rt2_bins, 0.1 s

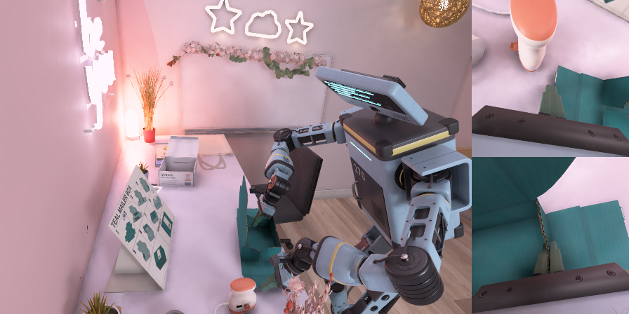R 493 -116 25, 43 -1 -90, -2 -100 0, 3. L 507 247 32, 57 -14 -81, -2 -99 16, 0. Base. Camera 706 1017 839, -9 -91 -40, -100 8 5

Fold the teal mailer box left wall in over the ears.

0 128 128 128 128 128 128 255 128 127 132 111 128 128 255 128 128 128
